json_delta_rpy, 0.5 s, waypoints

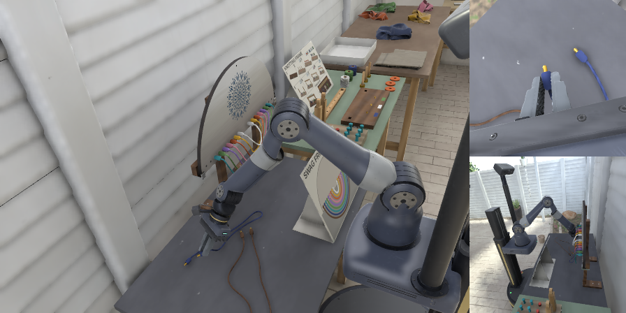R 598 254 95, 26 50 -82, 87 -49 -2, 13. Base. Camera 28 868 1040, 45 -69 -57, -87 -48 -10

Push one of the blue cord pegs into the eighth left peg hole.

{"arm": {"position": {"x": -54.7, "y": -54.5, "z": 76.4}, "rotation": {"roll": -4.0, "pitch": 2.2, "yaw": -19.5}, "grip": 0.00}, "base": {"forward": 0.1, "left": 0.0, "turn_left": 0.0}}
